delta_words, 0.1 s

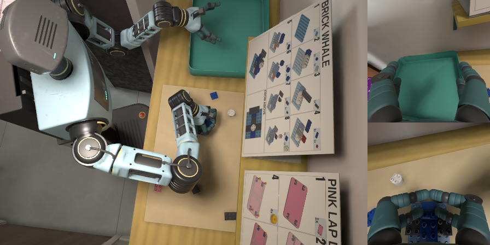R 116 1075 240, 62 74 -25, -37 0 -93, 0, tips 19 -6 108, 19 7 109, -19 19 109, -19 -18 110. L 114 871 596, 87 47 17, 4 28 -96, 112, tips 19 66 131, 19 -66 131, -19 -66 131, -19 66 131. Base. Camera 1147, -1 97 23, 100 1 0

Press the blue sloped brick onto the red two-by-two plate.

R up 2 tipaway 0t500502499i500499499m500496498r500503498 L right 0 tipaway 0 B500500500
